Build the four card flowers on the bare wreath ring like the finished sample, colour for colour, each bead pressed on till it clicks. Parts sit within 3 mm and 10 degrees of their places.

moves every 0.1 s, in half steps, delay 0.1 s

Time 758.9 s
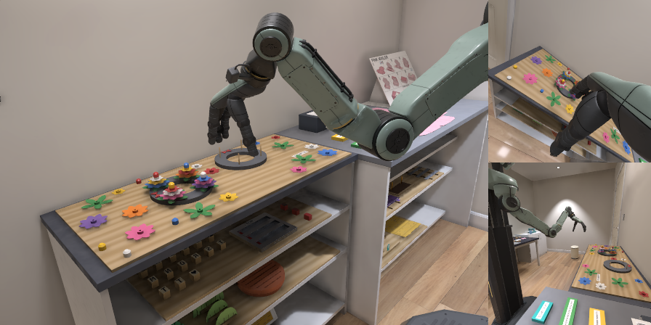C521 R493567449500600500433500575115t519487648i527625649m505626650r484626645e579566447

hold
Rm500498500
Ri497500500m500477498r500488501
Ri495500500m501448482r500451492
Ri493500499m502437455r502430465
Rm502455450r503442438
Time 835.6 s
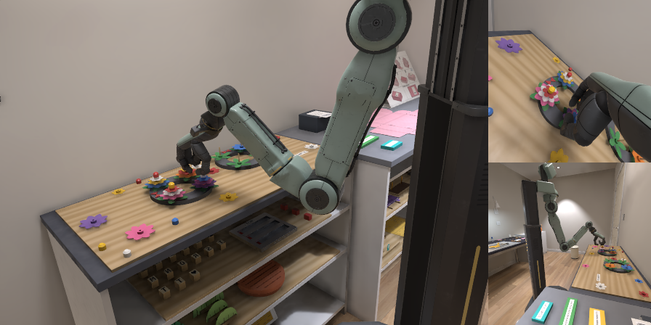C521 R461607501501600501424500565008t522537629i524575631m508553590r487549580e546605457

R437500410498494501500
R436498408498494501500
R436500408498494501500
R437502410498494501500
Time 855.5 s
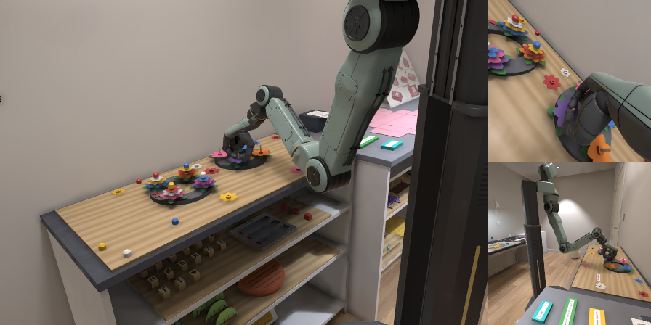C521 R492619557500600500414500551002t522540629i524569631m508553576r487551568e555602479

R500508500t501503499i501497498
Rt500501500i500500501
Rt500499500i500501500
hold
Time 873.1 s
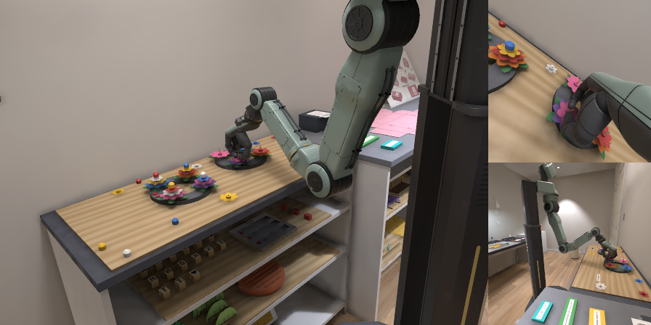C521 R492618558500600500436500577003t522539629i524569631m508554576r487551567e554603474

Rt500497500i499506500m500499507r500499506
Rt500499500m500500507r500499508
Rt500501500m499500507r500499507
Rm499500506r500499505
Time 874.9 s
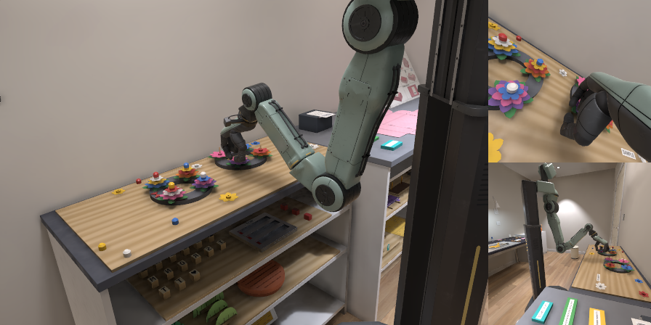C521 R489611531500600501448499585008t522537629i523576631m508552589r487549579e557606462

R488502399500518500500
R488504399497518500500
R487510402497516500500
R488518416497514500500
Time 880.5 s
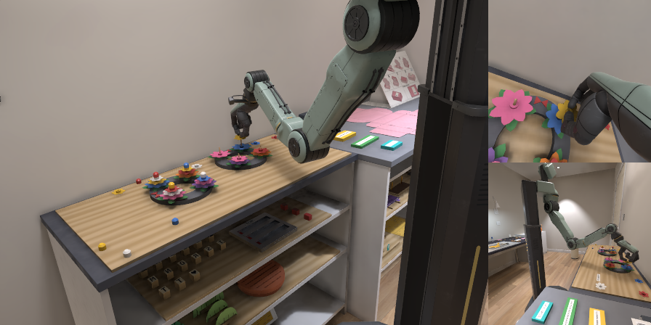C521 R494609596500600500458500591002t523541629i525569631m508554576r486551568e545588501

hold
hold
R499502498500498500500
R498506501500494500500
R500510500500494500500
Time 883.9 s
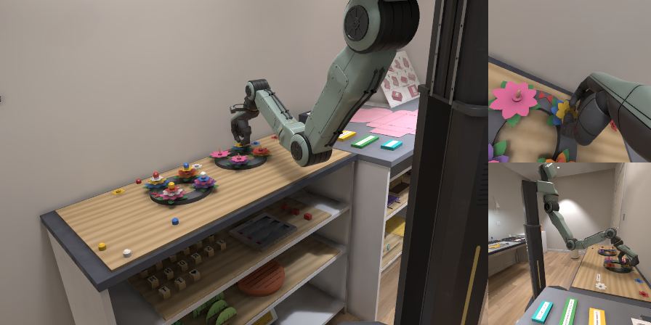C521 R494616596500600500455500589007t522538629i524575631m508552590r487548580e547590499

R564474504
R592492506500502500500
R602496507498504501500
R602498507
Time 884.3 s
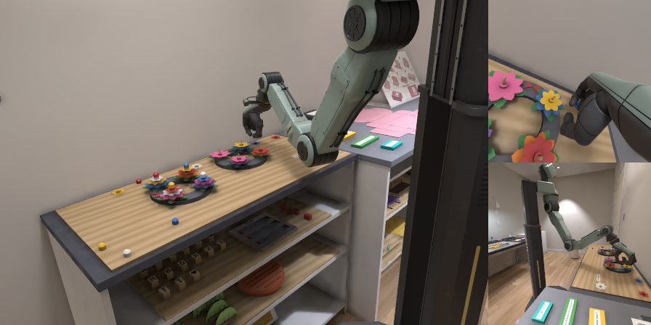C521 R509611597500600500456500590007t522538629i524575631m508552590r487548580e551591500

R599500506500502500500
R599502506499504498500
R599500506499504498500
R599500506
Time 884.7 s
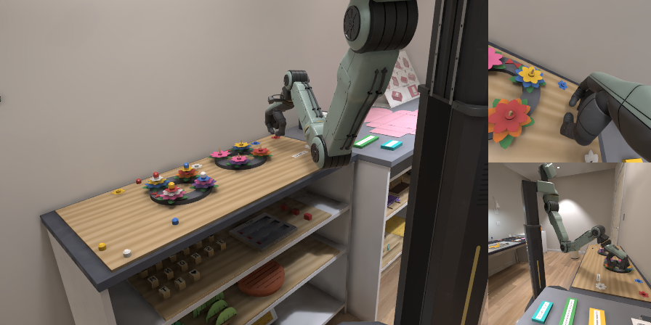C521 R531611599500600500458500591007t522538629i524575631m508552590r487548580e561594499

R601500505500504500500
R599502506
R599508506499504498500
R585518507
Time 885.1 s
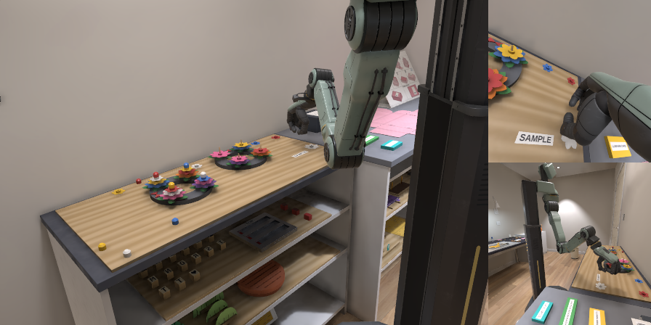C521 R553611600499600500460500592007t522538629i524575631m508552590r487548580e570594498

R559526505
R533524502
R512512499
hold
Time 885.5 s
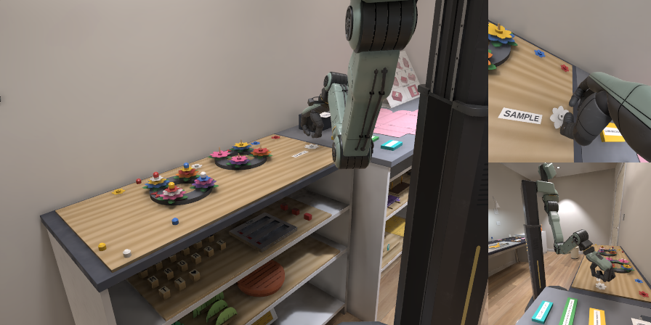C521 R565616601500600500461500592007t522538629i524575631m508552590r487548580e576595498

hold
hold
R498514501
R498530501
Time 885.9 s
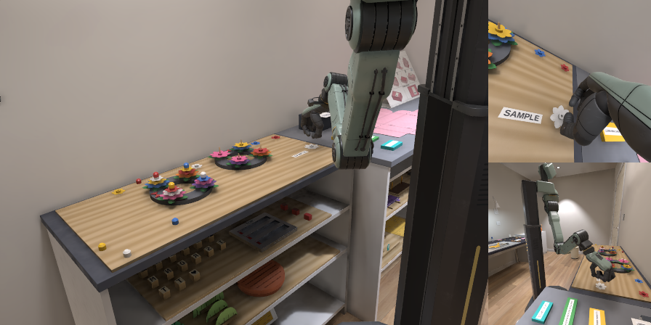C521 R565616601500600500461500592007t522538629i524575631m508552590r487548580e575595497

R499540498
R500540500
R500530500
R500516500
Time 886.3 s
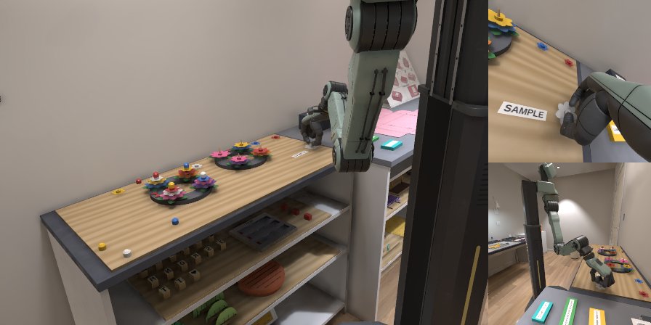C521 R565625601500600499461501592007t522538629i524575631m508552590r487548580e575596495

hold
hold
Rt500501500i500498500
Rt500504500i501495500
Rt500504500i501495500
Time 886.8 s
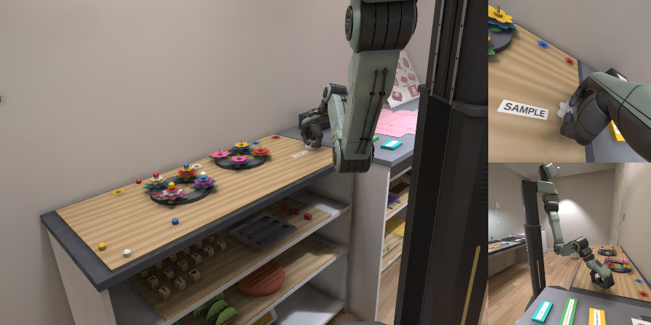C521 R565626601500600500461500592007t522538629i524575631m508552590r487548580e575597494

Rt500504500i500495500
hold
Rt500499499i500499499
Rt501501498i501497498m500500498r500500498
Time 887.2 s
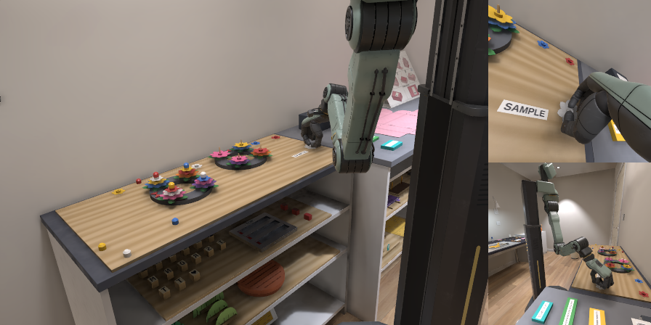C521 R565626601500600500461500592001t522541629i524570631m508552590r487548580e575597494

Rt501503498i501496498m500499496r500500496
hold
Rt500505498i501495498m500500496r500500496
Rt500506498m500500496r500500497
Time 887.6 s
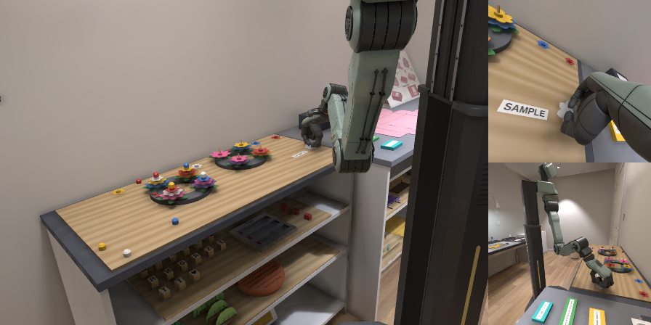C521 R565626601500600500461500592001t523541629i525569631m508552587r487548577e575597494

Rm500500496r500500497
Ri500494497m500500496r500501497
R500498500
R499484498m500500496r500501497
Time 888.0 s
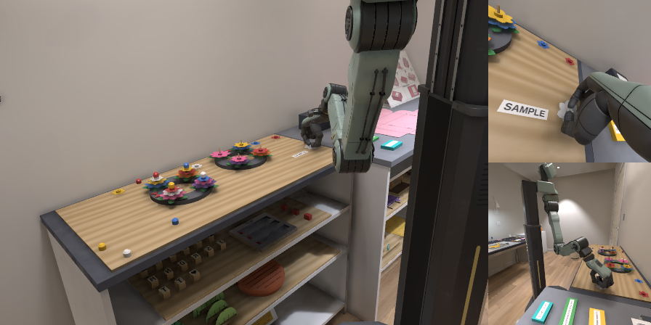C521 R565626601500600500461500592001t522541629i525569631m508552581r487549572e575597494

R493466497
R474444494m500501497r500501497
R450434488500498500500
R426444481
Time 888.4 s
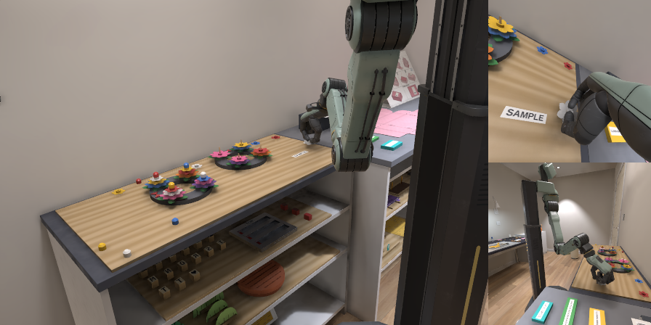C521 R562619601500600500461500592001t522541629i524569631m508552577r487550569e574596496

R408460476500496500500m500501499r500501499
R398476473
R396486473498496501500
R396494473
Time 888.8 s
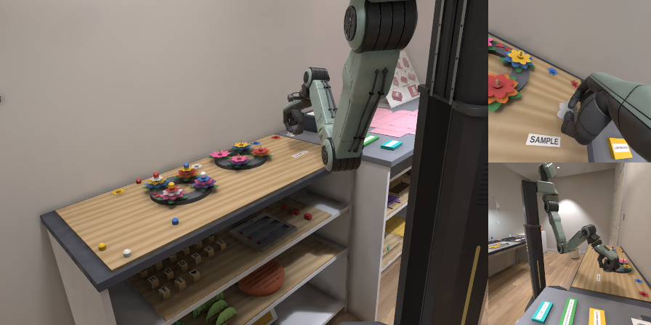C521 R546610597500600501459499591002t522541629i524569631m508553576r486551567e567596496

R397498474500496500500
R397500474
R396500473500496500500
R396500473
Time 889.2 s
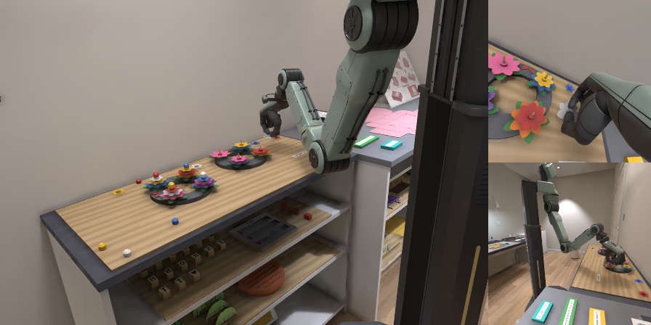C521 R520608590501600500457500590002t522541629i524569631m508554576r486551567e558596494

R396500473500496503500
R397500474
R397500474501496502500
R398500473
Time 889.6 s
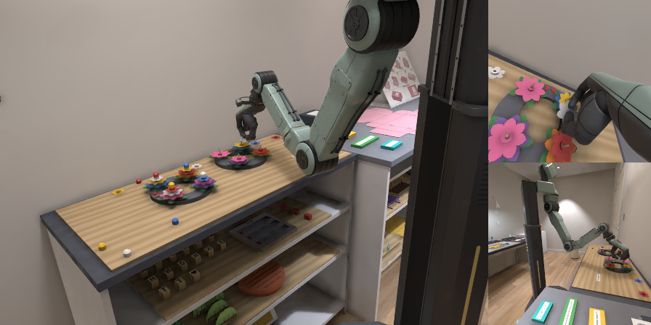C521 R500609584500600500455500589002t522541629i524569631m508554576r486551567e548594493

R404502474500498500500
R423504481
R446506486
R475502493501498502500
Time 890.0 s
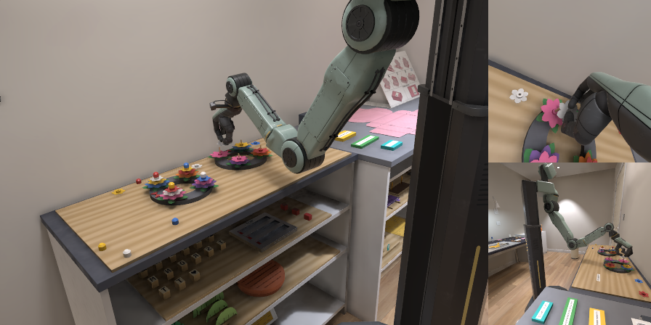C521 R477609579501600500453500588002t522541629i524569631m508554576r486551567e539592492

hold
R500500500
hold
R500500500
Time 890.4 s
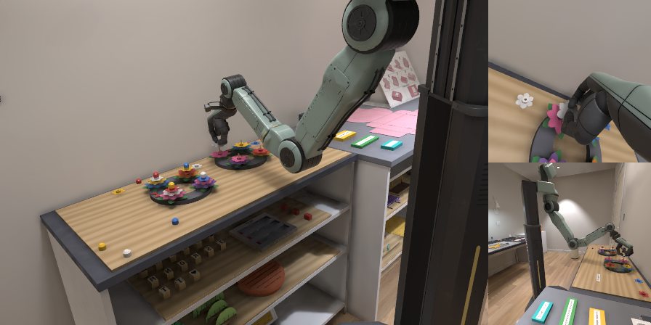C521 R473610578500600500453500588002t522541629i524569631m508554576r486551567e538591492

R500502500500498500500
R500506500
R500510500
R500512500
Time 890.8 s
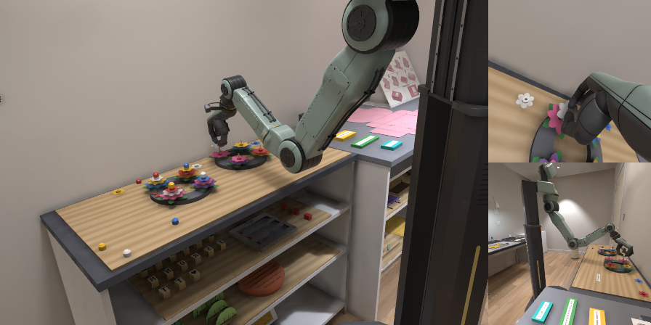C521 R473611578500600500452500588002t522541629i524569631m508554576r486551567e538591492

R500512500
R502510499
R502510499
R500510500
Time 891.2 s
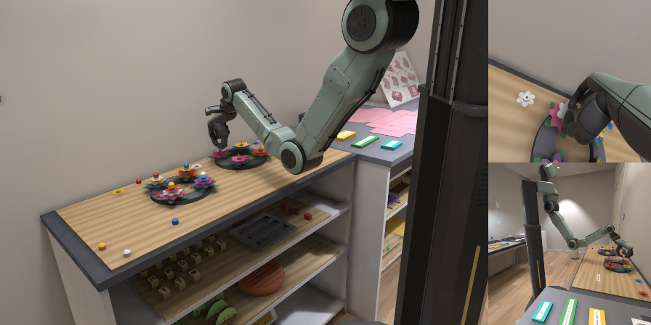C521 R473613578500600500452500588002t522541629i524569631m508554576r486551567e538592491

R500512500
R500512500
R500510500
R500510500
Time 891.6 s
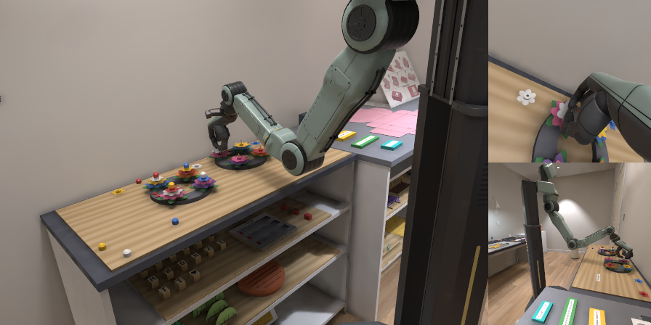C521 R473616578500600500452500588002t522541629i524569631m508554576r486551567e539593490

R500512500
R500510500t501505497i501496498
R500506500t500502499i500499499
Rt500499500i500501500
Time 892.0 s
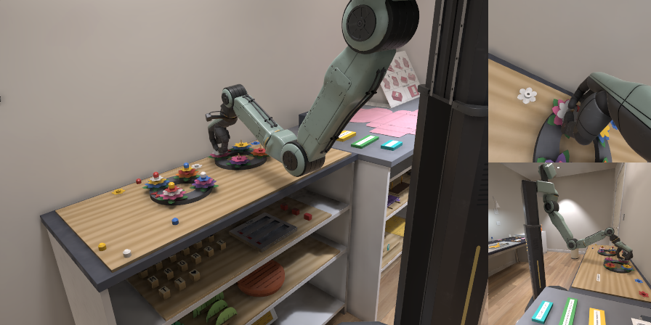C521 R473618578500600500452500588002t522541629i524569631m508554576r486551567e539593490

hold
Rt500498500i500501500
Rt500497500i499504500m500499503r500499503
Rt500497500i499505500m500499508r500499506
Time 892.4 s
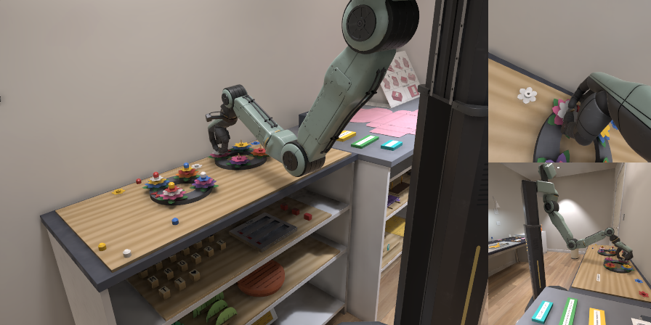C521 R473618578500600500452500588004t522539629i524570631m508554576r486551567e539593490

Rt500499500m500499510r500499506
Rm500499508r500499507
Rm500500506r500499506
Rm500500503r500499505
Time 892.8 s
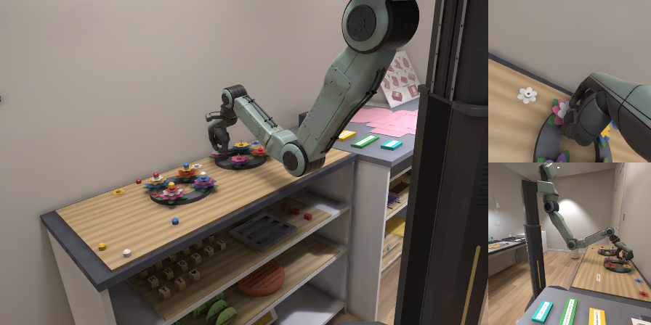C521 R473618578500600500452500588007t522538629i524575631m508552586r487549576e539593490

Rm500501502
hold
hold
R499476498
R494458495
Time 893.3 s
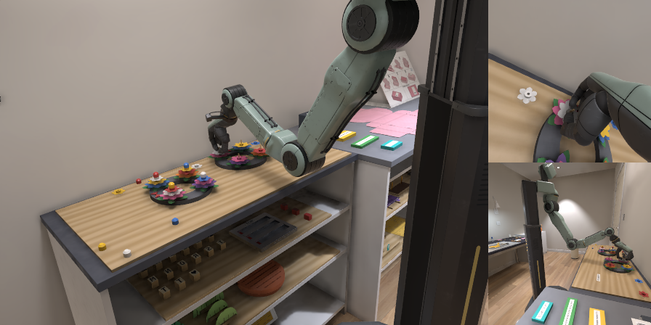C521 R473618578500600500452500588007t522538629i524575631m508552589r487549579e539593490

R463464479500498500500
R431482460
R415496452
R419508454
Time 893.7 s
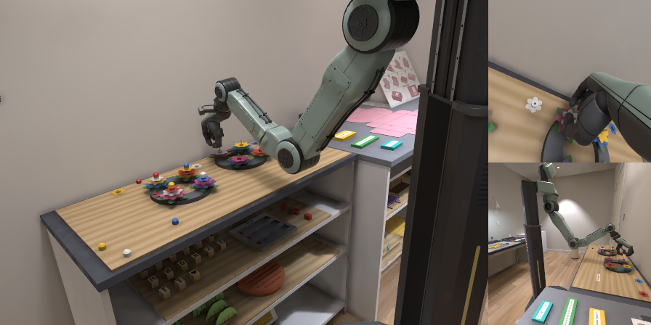C521 R468611575500600500451500587007t522538629i524575631m508552589r487549579e535591490

R442522465
R466528480
R486522490
hold
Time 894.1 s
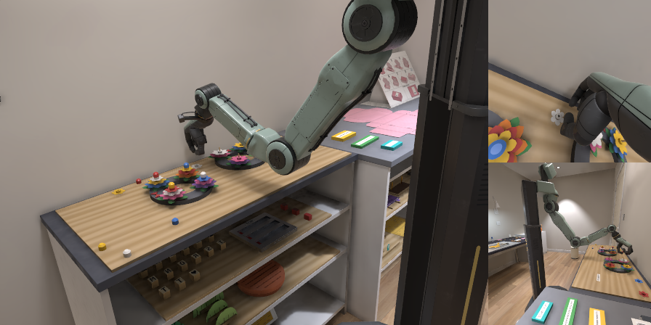C521 R452615566501600500451500587007t522538629i524575631m508552589r487549579e529590487

hold
hold
R501526502
R501550502
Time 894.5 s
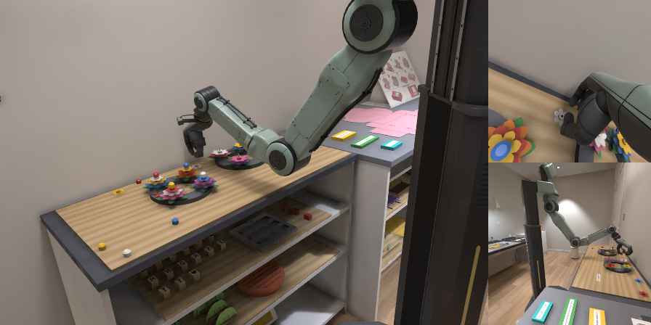C521 R451616565500600501451500587007t522538629i524575631m508552589r487549579e529590486

R500548500
R500532500
R500516500
hold
